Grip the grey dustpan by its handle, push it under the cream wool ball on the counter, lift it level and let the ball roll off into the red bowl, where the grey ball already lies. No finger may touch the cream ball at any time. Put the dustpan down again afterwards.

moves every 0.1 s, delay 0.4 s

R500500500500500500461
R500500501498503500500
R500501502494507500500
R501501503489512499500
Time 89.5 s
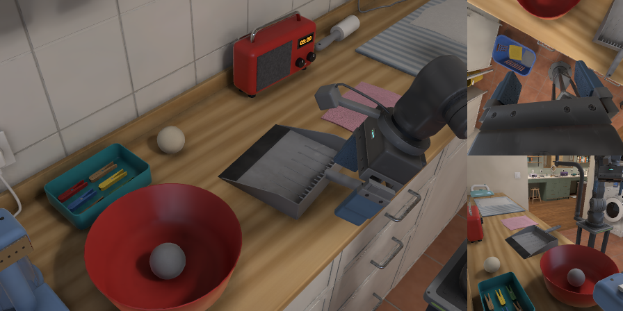C542 R534621365456590503515504599094

R501501504486516498500
R501501505482521498500
R501502507478526498500
R501502508475529498500
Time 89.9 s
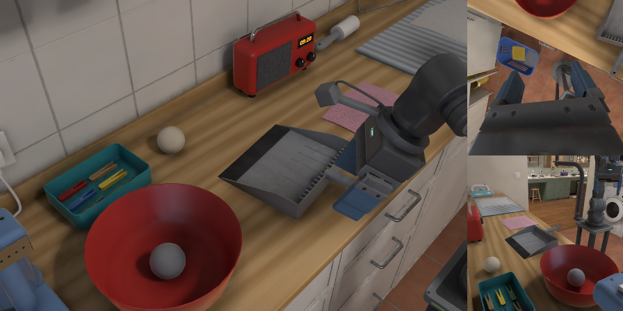C542 R534621365456590501521509597077

R500501509473531498500
R500501509472533497500
R500501510471533497500
R500501510471533497500
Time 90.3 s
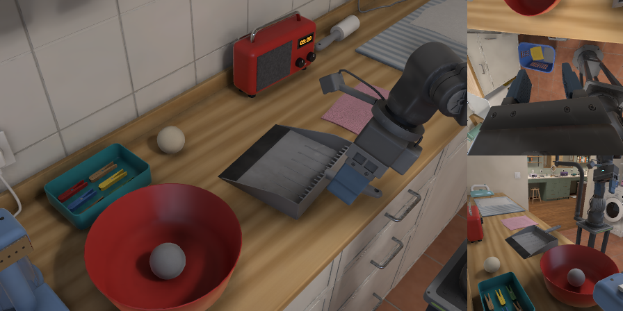C542 R535622368457590490552533579055

R500500511472532497500
R500500511472532497500
R500501512471532497500
R499501513471532497500
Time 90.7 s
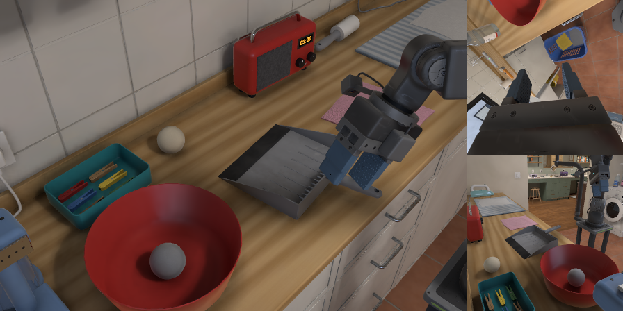C542 R535622372452584475580554528055

R499501514471532497500
R500501514471532497500
R500501515471532498500
R500501516470531498500
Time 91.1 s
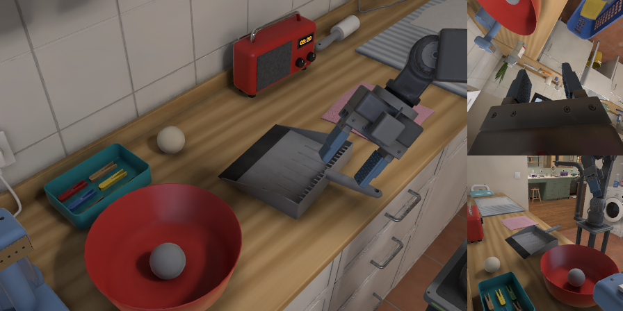C542 R535622377442574466581548466055

R500502517470531498500
R500503519470531498500
R501504519469531499500
R502504520469530499500
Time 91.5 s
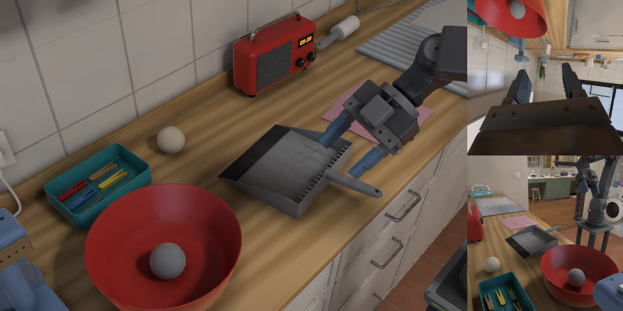C542 R534623383429562467554519418055

R502504520469530500500
R503505521469530500500
R503506522468530501500
R503507522468530502500
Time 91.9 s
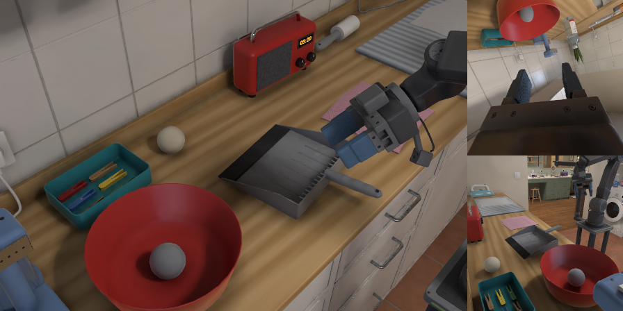C542 R535624391417551477513477404055

R504509522468529503500
R505509523468529504500
R506510523468529505500
R506511523469529506500
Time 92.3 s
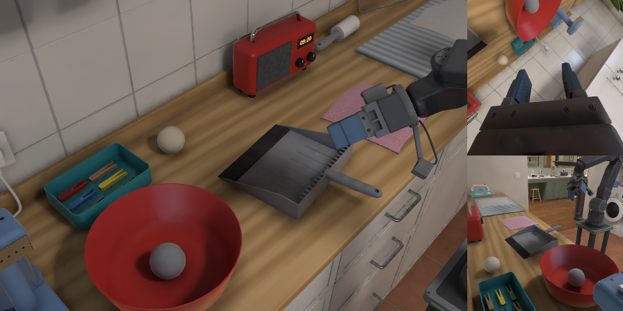C542 R536626400410544493474436427055

R507514523469529507500
R508515523468529508500
R508517523468529509500
R509519523469529509500
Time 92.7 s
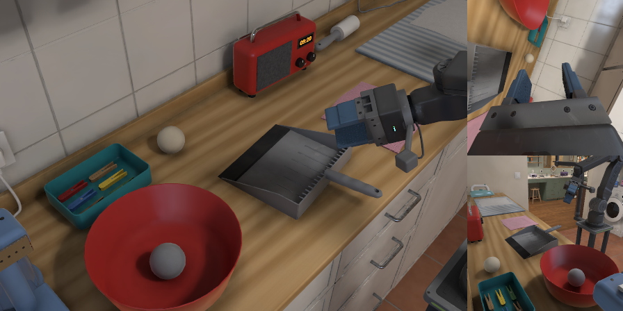C542 R538630409409540513458411479055

R509522522469529509500
R510525521469529509500
R510530520469529509500
R511533518470528509500
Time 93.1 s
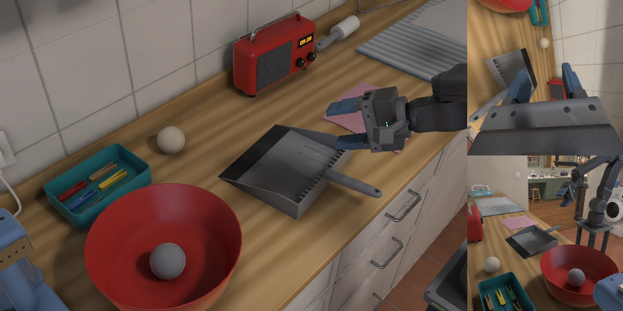C542 R541637419414540532472411537055

R510535515472525508500
R509534513476521506500
R507533510480517504500
R506528507485513503500
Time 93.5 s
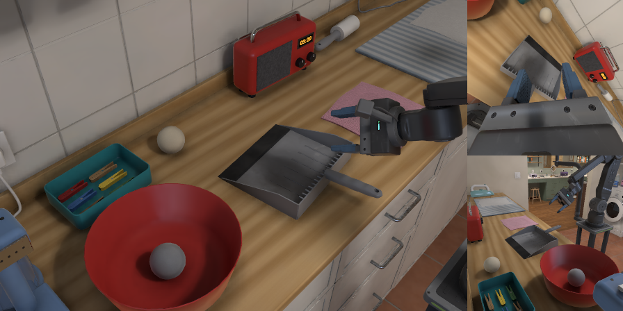C542 R545648428426548546508437577055

R504522504489510502500
R503513502493506501500
R501505501
hold
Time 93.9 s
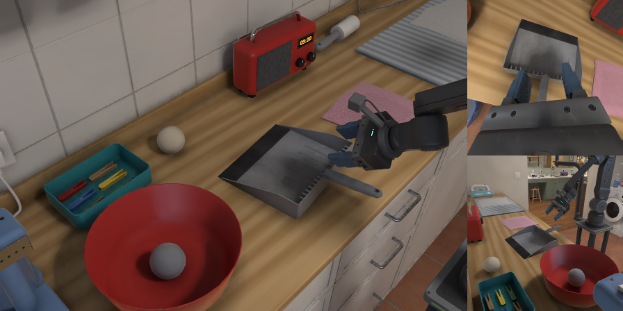C542 R548662433436559549536467587055

R500500500
hold
R500500500499501500500
R500497501497505502500
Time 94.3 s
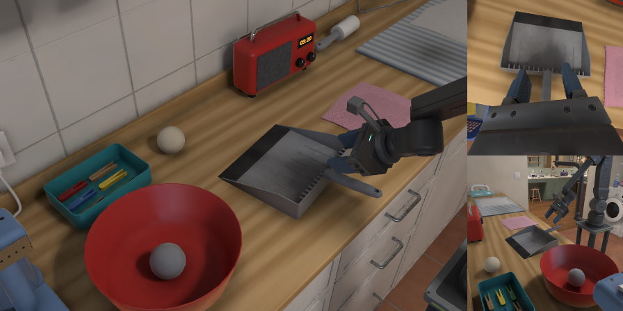C542 R549667434438562549543475587055

R501497502495509504500
R503508504491512505500
R505522505487512504490
R506534504487509501500
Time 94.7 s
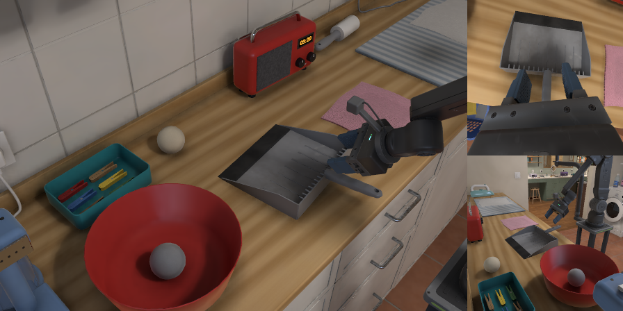C542 R549667434439562549544476586055

R505539502489505499500
R504536500491502499500
R502528500493501499500
R501517500496500499460
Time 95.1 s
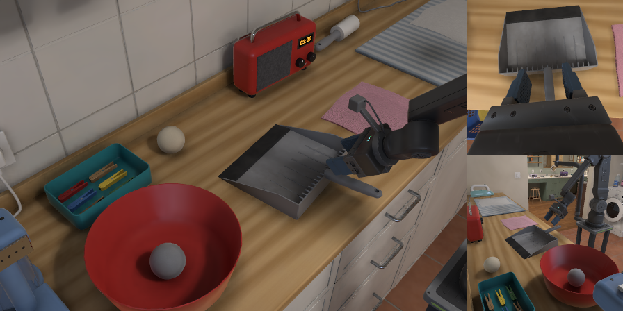C542 R551672436443566549559491581055

R501509500498500500460
R501503500499500500464
R500501500500500500500
hold
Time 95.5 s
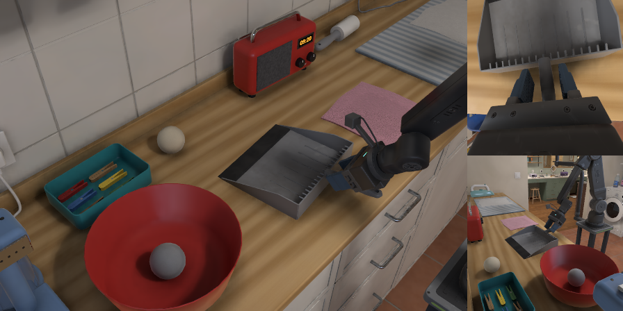C542 R552686436446573542561499579041

hold
R499499500
R494495498
R487489497500501500500
